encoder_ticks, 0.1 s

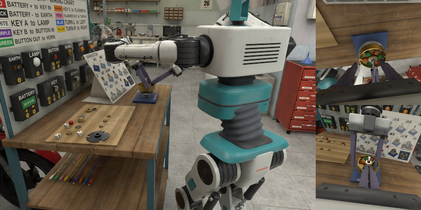R joints 119 -1 -139 102 -13 -18 -35, 505 154 931, 42 71 -57, 86 -51 0, 4. L joints 84 41 -83 70 113 -93 90, 507 194 919, -24 -41 -88, 86 -50 0, 85. Torso joints 335. Base. Camera -633 664 1264, 85 -40 -36, -42 -91 1
3405,2036,466,3208,1899,1842,1648,4,3008,2509,1108,2842,3337,994,3071,85,335,0,0,2048

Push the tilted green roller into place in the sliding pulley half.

3406,2035,466,3208,1900,1841,1648,0,3008,2506,1108,2837,3337,993,3069,85,335,0,0,2048
